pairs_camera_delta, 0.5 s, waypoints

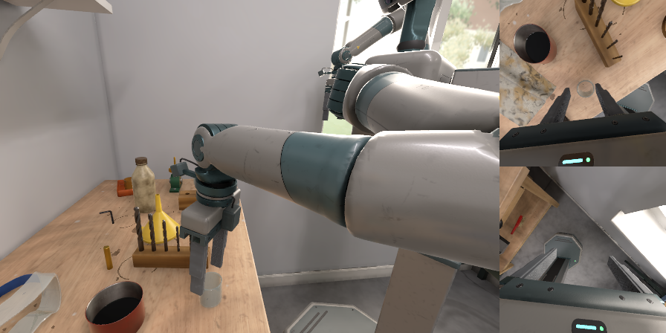R 392 -232 1051, -4 95 30, 74 -18 65, 128. L -83 209 439, -14 93 34, 35 -27 90, 63. Base. Camera 407, 4 -95 -30

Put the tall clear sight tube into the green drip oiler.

R: position x=+0 y=+0 z=+0 rotation rx=+0.0 ry=+0.0 rz=+0.1 | L: position x=+3 y=+39 z=+19 grip=+17 | base forward=+0 left=+0 turn_left=+0.0
